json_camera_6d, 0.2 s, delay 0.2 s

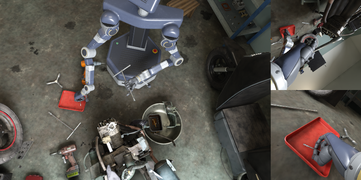R -523 103 1670, -9 50 86, -99 8 -15, 0, tips 18 36 106, 20 52 108, 6 45 63, -11 43 55, -22 42 50. L -73 -15 1341, -46 19 -87, 65 -60 -47, 0, tips 54 -100 78, 23 -47 56, 5 -45 53, -12 -42 47, -29 -42 44. Base. Camera 1641, 11 -37 -92
{"right": {"position": [-0.523, 0.103, 1.670], "rotation": [0.139, 0.865, -0.483, -0.986, 0.078, -0.145], "gripper": 0.000, "thumb": [0.018, 0.036, 0.106], "index": [0.020, 0.052, 0.108], "middle": [0.006, 0.045, 0.063], "ring": [-0.011, 0.043, 0.055], "little": [-0.022, 0.042, 0.050]}, "left": {"position": [-0.073, -0.015, 1.341], "rotation": [0.608, 0.779, -0.154, 0.646, -0.598, -0.474], "gripper": 0.000, "thumb": [0.054, -0.100, 0.078], "index": [0.023, -0.047, 0.056], "middle": [0.005, -0.045, 0.053], "ring": [-0.012, -0.042, 0.047], "little": [-0.029, -0.042, 0.044]}, "base": [0.000, 0.000, 0.000]}

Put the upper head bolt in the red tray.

{"right": {"position": [-0.524, 0.103, 1.670], "rotation": [0.139, 0.865, -0.483, -0.986, 0.078, -0.145], "gripper": 0.010, "thumb": [0.018, 0.029, 0.106], "index": [0.018, 0.064, 0.108], "middle": [0.006, 0.043, 0.070], "ring": [-0.011, 0.041, 0.061], "little": [-0.021, 0.039, 0.054]}, "left": {"position": [-0.073, -0.015, 1.341], "rotation": [0.607, 0.781, -0.148, 0.647, -0.594, -0.478], "gripper": 0.000, "thumb": [0.054, -0.100, 0.078], "index": [0.023, -0.049, 0.055], "middle": [0.005, -0.048, 0.052], "ring": [-0.013, -0.045, 0.046], "little": [-0.030, -0.044, 0.043]}, "base": [0.000, 0.000, 0.000]}
